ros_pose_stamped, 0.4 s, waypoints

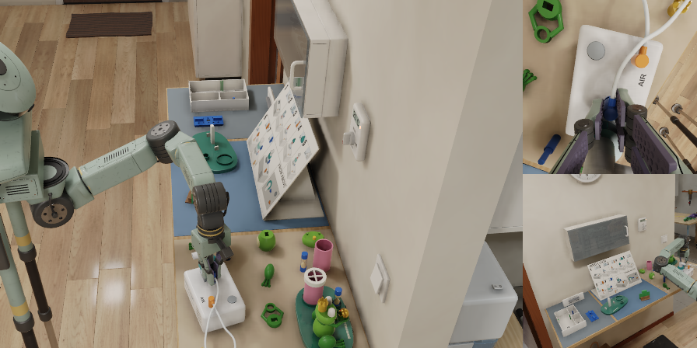R 618 -323 119, 1 -3 -100, -94 -34 0, 13. Base. Camera 423 -1437 1333, 21 76 -62, 97 -24 4
pose: {position: {x: 0.6181, y: -0.3228, z: 0.1193}, orientation: {x: 0.819, y: -0.573, z: 0.014, w: 0.009}}
gripper: {position: 0.0134}
base: {forward: 0.0000, left: 0.0000, turn_left: 0.000}

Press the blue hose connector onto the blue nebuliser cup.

pose: {position: {x: 0.6196, y: -0.3235, z: 0.1160}, orientation: {x: 0.804, y: -0.595, z: -0.005, w: -0.006}}
gripper: {position: 0.0000}
base: {forward: -0.0001, left: 0.0003, turn_left: 0.001}
